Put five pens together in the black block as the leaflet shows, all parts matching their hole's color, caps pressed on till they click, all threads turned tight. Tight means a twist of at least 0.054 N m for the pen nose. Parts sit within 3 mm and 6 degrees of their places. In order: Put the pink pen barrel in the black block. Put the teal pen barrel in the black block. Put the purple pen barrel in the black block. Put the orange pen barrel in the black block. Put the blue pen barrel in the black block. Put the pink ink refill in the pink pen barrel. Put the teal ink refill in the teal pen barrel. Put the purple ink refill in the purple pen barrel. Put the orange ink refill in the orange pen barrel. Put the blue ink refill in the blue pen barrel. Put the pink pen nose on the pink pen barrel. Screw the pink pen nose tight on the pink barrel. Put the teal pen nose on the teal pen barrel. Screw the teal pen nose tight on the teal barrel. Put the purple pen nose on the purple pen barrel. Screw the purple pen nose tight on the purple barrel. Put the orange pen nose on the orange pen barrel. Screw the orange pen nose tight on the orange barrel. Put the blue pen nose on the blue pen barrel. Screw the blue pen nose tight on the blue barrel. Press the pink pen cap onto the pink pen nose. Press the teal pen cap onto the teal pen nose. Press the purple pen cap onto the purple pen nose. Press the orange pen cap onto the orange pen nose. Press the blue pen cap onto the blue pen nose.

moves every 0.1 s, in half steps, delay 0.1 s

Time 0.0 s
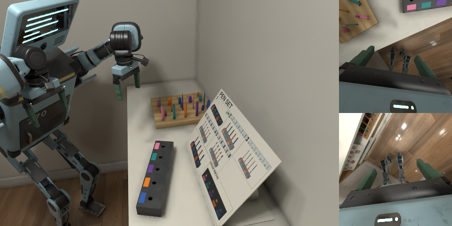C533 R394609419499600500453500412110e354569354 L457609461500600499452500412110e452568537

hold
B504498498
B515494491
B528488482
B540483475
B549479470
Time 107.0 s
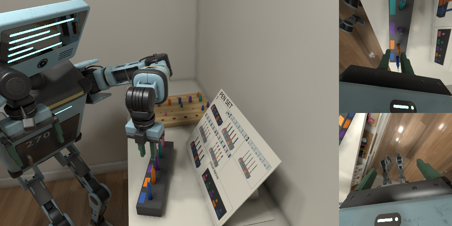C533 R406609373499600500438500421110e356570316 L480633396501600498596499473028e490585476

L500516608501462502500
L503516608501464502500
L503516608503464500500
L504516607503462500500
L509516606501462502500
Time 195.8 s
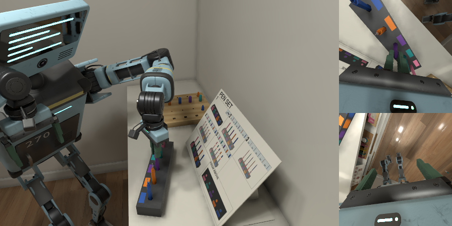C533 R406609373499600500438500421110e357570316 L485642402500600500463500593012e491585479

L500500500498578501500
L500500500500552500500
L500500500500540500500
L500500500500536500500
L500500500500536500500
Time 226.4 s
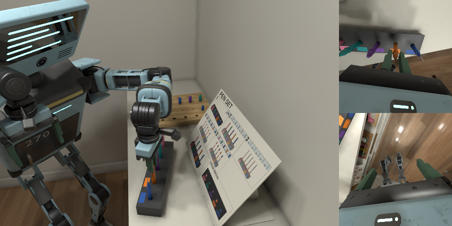C533 R406609373499600500438500421110e356569316 L483642386500600499490499401019e489596462

L500500500500390500500
L500500500500390500500e500488503
L500500500500390500500
L500498500500388500500
L500500500500390500500
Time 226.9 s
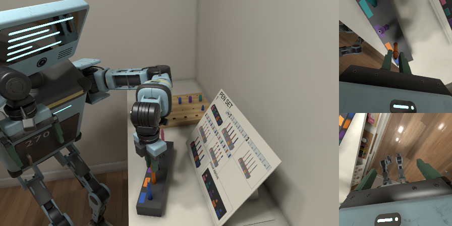C533 R406609373499600500438500421110e356569316 L483641386500600499581499441019e489594463

L500500500500390500500
L500500500500390500500
L500500500500388500500e501490504
L500500500500388500500
L500500500500390500500
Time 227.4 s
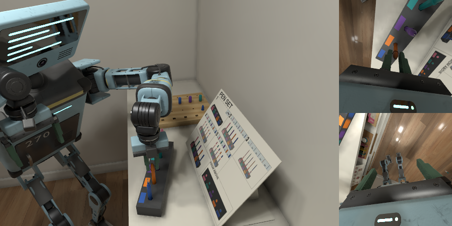C533 R406609373499600500438500421110e357570316 L483642386500600499591500541019e489593463

L500500500500390500500
L500500500500390500500
L500500500500390500500e497484500
L500500500500390500500
L500500500500390500500
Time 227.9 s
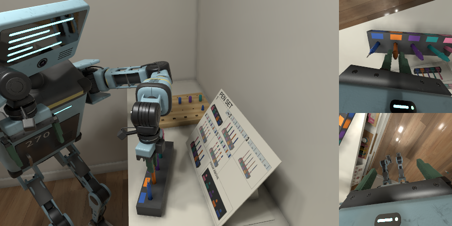C533 R406609373499600500438500421110e357569316 L483642386500600499511501599019e489590463

L500500500500390500500
L500500500500390500500
L500500500500396500500
L500500500500434500500
hold
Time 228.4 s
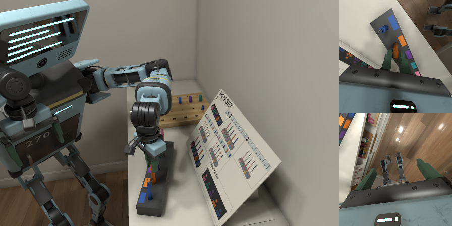C533 R406609373499600500438500421110e357569316 L483642386500600499429501570019e489589463

hold
L500500500500500500481
hold
hold
hold
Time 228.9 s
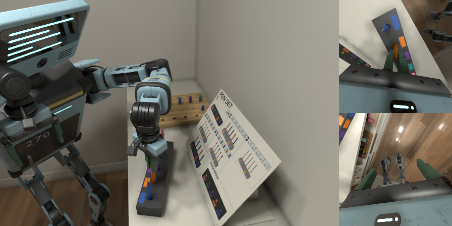C533 R406609373499600500438500421110e357569316 L483642386500600499428501569012e489589463

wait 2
L500500500500546500500
L500500500500592500500
L500500500500608500500
L500500500500608500500e501506502
L500500500500608500500
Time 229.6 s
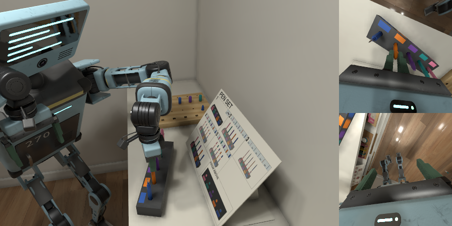C533 R406609373499600500438500421110e356570316 L483642386500600499494501600012e489591463

L500500500500610500500
L500500500500610500500
L500500500500608500500e500502500
L500500500499608498500
L500500500499610498500
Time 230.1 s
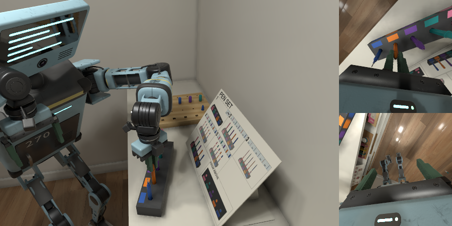C533 R406609373499600500438500421110e357569316 L483642386500600499582501557012e489592463

L500500500500610500500
L500500500500608500500
L500500500500608500500
L500500500499610498500e500498500
L500500500499610498500
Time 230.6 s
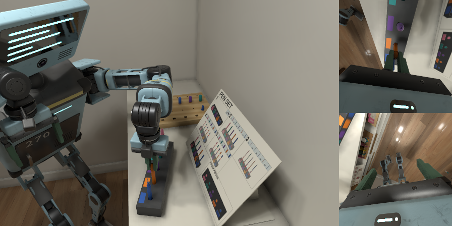C533 R406609373499600500438500421110e356569316 L483642386500600499591500459012e489594463

L500500500500608500500
L500500500500608500500
L500500500500604500500
L500500500500584500500
L500500500500560500500
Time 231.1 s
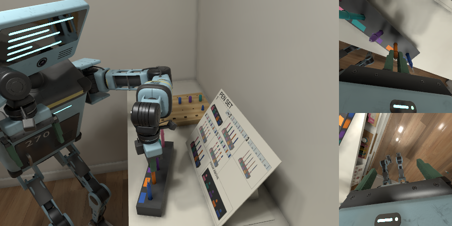C533 R406609373499600500438500421110e356569316 L483642386500600499519499402012e490596463

L500500500500548500500
L500500500500546500500
L500500500500544500500
L500500500500544500500
L500500500500546500500
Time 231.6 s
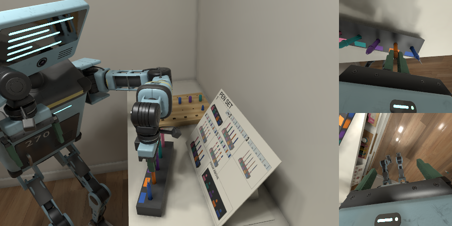C533 R406609373499600500438500421110e356569316 L483642386500600499476499403012e490597462

L500500500500546500500
L500500500500544500500
L500500500500544500500e500496500
L500500500500546500500
L500500500500544500500
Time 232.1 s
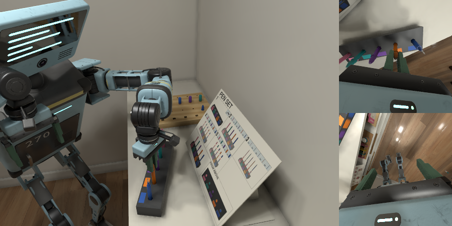C533 R406609373499600500438500422110e357570316 L483642386500600499437500422012e490597462

R500500500 L500500500500490500500
hold
hold
hold
hold
L500500500500492500500
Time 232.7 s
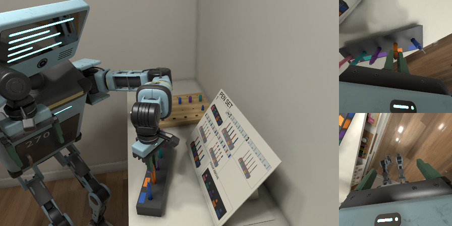C533 R406609373499600500438500421110e356570316 L483642386500600499441500419012e490597462

L500500500500488500516
L500500500500492500500
hold
hold
hold
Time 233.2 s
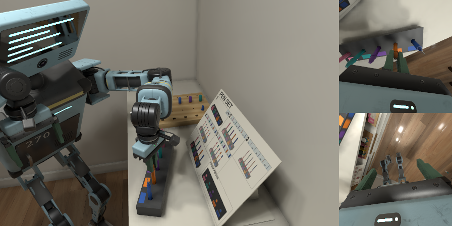C533 R406609373499600500438500421110e356570316 L483642386500600499446499416023e490597462

hold
L500498500
L500490500
L500480500
L500468500
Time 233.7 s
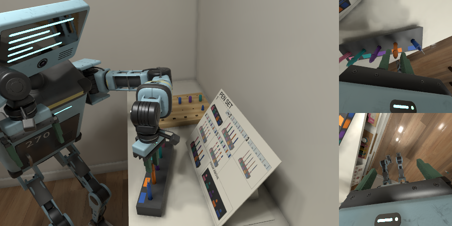C533 R406609373499600500438500421110e356570316 L483640386500600499446499416028e489596462

L502460503500498500500
L511456522500492500500
L522460546500486500500
L533482572500480500500
L544504591500474500500
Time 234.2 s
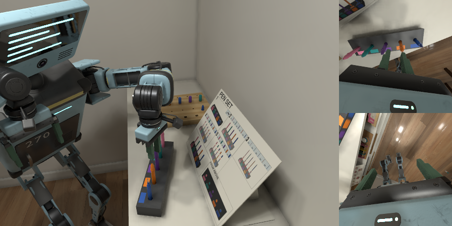C533 R406609372499600500438500421110e356570316 L487630395501600499454499411028e491592471

L547516599500472500500e513506598
L547516599501472502500
L547514599501472502500
L547514599500472500500
L547514599500472500500
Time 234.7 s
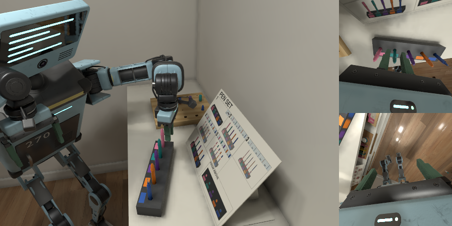C533 R406609373499600500438500421110e356570316 L500634422500600499480499402028e492596498

L547514599500472500500
L547516599502470499500
L547516599503472500500e476510578
L547514599501472502500e472506576
L549514598500472500500e469508571
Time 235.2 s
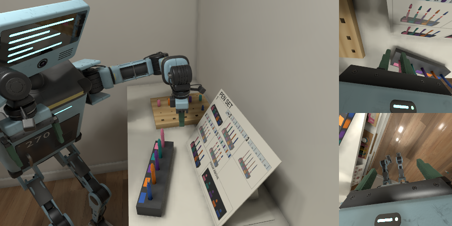C533 R406609373499600500438500421110e356570316 L513638450500600499507499400028e486599521

L547516599500472500500e469510563
L547516599500472500500
L547514599502470499500
L546514597502470499500
L546514597500472500500
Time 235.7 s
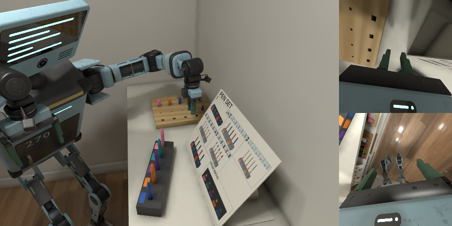C533 R406609373499600500438500421110e356570316 L526642477501600499534499406028e477602536

L549514598500472500500
L549514598500472500500
L546516597502472499500
L542516588502472499500
L534520574502476499500
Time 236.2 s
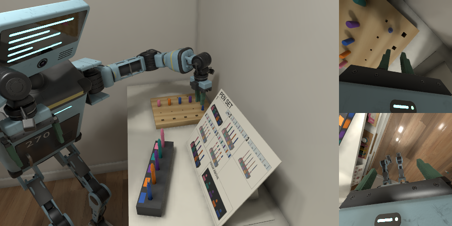C533 R406609373499600500438500421110e356570316 L538647503500600499557499418028e472604542

L524530549502486499500
L513536525
L504526509
hold
L500500500
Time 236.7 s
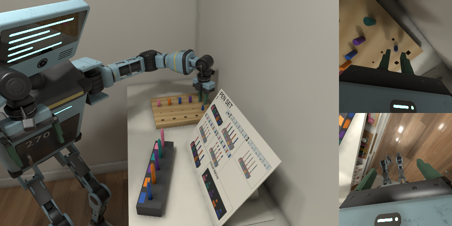C533 R406609373499600500438500421110e356570316 L541653510501600500562499422028e471605543

hold
L502502499
L502518499
L502534499498500501500
L502538499
L502534499
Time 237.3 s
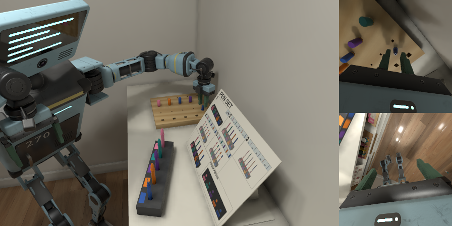C533 R406609373499600500438500421110e356570316 L542659510500600499562499422028e472605543

L500522500
hold
L500500500
L502498499499500498472
hold
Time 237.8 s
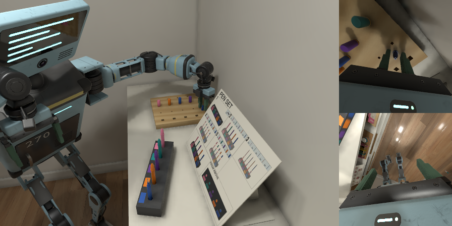C533 R406609373499600500438500421110e356570316 L542662510501600499562499422021e471606543

hold
hold
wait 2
L498488501
L498474497501498502500
L492458481501494502500
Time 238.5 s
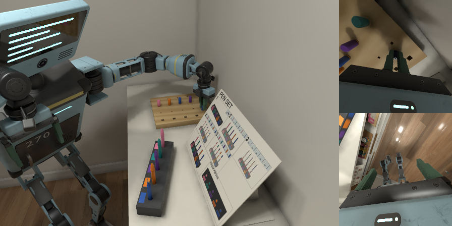C533 R406609373499600500438500421110e357570316 L542660510501600499563498422012e471605543

L482450461500490500500
L471458435500484500500
L461474413500476500500
Re500500500 L456480402501472502500e518490480
L454482400501474502500
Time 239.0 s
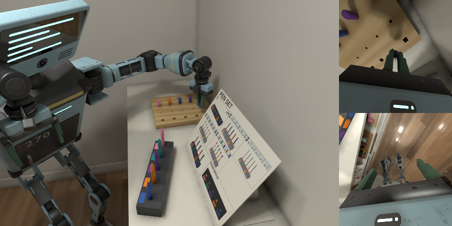C533 R406609373499600500438500421110e357570316 L535650494501600499574499433012e474604540

L456480399500474500500
L454482400498472501500
L454482400498472501500
L454482400500474500500
L456480399500474500500e533486443
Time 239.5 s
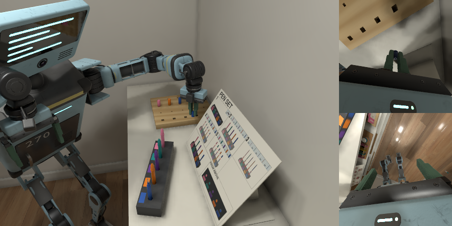C533 R406609373499600500438500421110e357570316 L523644466501600499588499453012e482602529

L456480399500472500500e533480435
L454480400498472501500
L454482400498472501500
L456482399500472500500
L457482401500474500500
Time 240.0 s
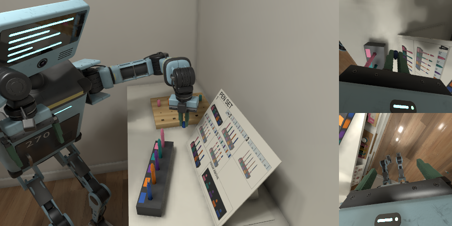C533 R406609373499600500438500421110e357570316 L510639438500600499598499478012e490598509

L454480400500474500500
Re500500500 L454480400500472500500e510478410
L456480399500472500500e505478409
L457480401500474500500e498480403
L454482400499474498500e492480405
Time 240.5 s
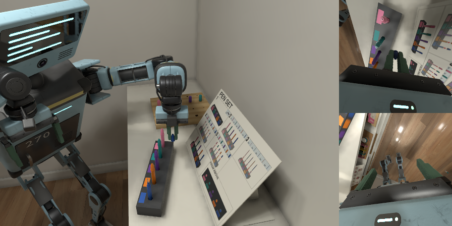C533 R406609373499600500438500421110e357570316 L498634411500600500600500503012e493593484

L454482400499472498500
L457480401497474500500
L457482401498474501500
L456480402500472500500
L458484409499474498500
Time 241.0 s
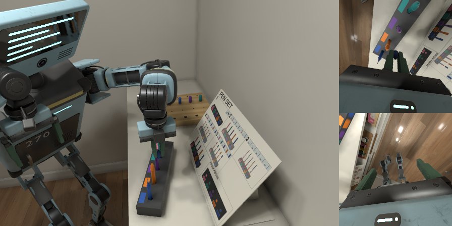C533 R406609373499600500438500421110e357569316 L486629383499600500596501529012e486588456

L469504431499482498500
L481522455500490500500
L492524479
L498514494497498500500
L500506500
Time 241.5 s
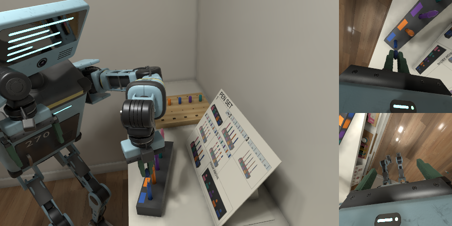C533 R406609372499600500438500421110e357569316 L480631369500600500592500540012e481589446

L500502503500500500500
hold
hold
L500510500
L501520502
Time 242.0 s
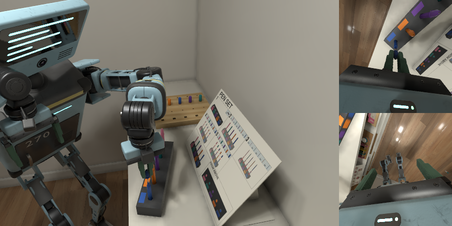C533 R406609373499600500438500421110e356569316 L480632370500600499591500540012e482590446

L501528502
L502530499
L499526498
L500518500
L500512500
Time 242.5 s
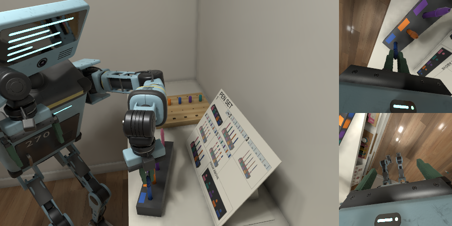C533 R406609373499600500438500421110e356569316 L480639370500600499591500540012e483593447

L500510500
hold
hold
hold
L500502500500508500500
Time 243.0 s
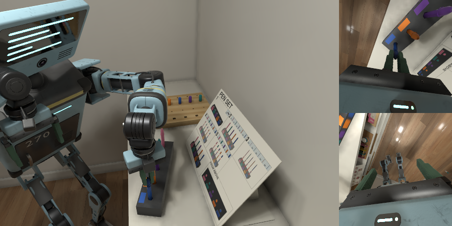C533 R406609373499600500438500421110e356569316 L480640370500600499591500540012e483594447

L500502500500542500500
L500502500500580500500
L500502500500598500500
L502502499501600502500
L502502499501600502500e499500498
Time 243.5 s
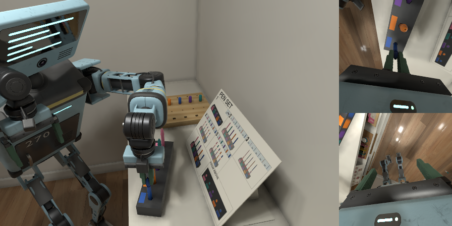C533 R406609373499600500438500421110e356569316 L481640370500600499596500473012e483595447

L500502500500600500500
L500502500500600500500
L500502500500600500500
L500502500500600500500
L500502500500602500500
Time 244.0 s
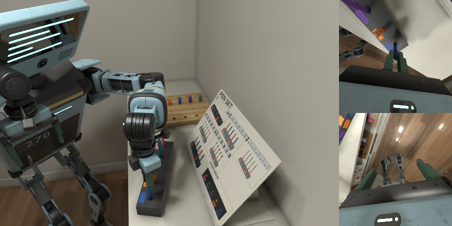C533 R406609373499600500438500421110e357570316 L481640370500600499534499406012e483596447

L500502500501602502500
L500502500501600502500
L499502498500600500500
L499502498500600500500
L500502500500600500500
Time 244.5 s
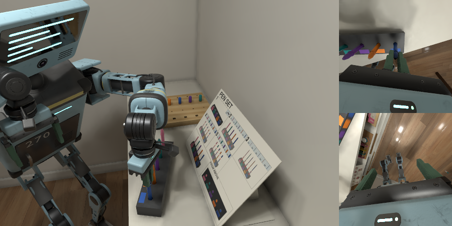C533 R406609373499600500438500421110e357570316 L481640369500600499443499418012e483597446

L500502500500600500500
L500502500500602500500e500496500
L499502498500588500510
L500502500500512500507
L500502500500434500500
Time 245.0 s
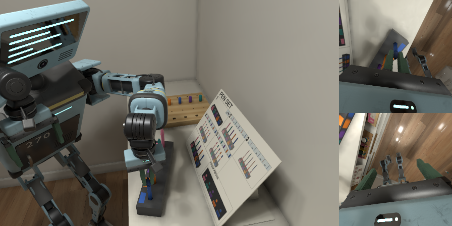C533 R406609373499600500438500421110e357570316 L480641369499600499404499471019e483597446

L500500500502398499500
L500498500502392499500
L500498500500392500500
L500500500499390498500
L500500500500390500500
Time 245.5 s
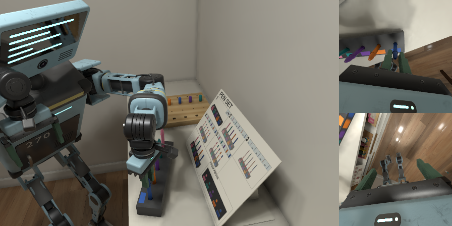C533 R406609373499600500438500421110e357570316 L481641369500600499472500404019e483596446

L500500500500392500500
L500500500500392500500
L500500500500392500500
L500500500500390500500e500488503
L500500500500390500500
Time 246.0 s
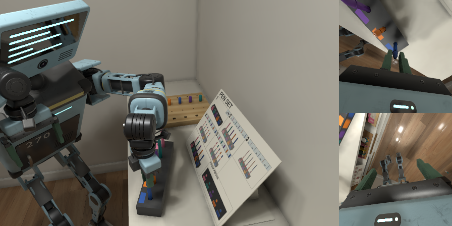C533 R406609373499600500438500421110e357570316 L480641369500600499568500427019e483595446

L500500500500392500500
L500502500500392500500
L500500500500390500500
L500498500502392499500
L501498502502392499500
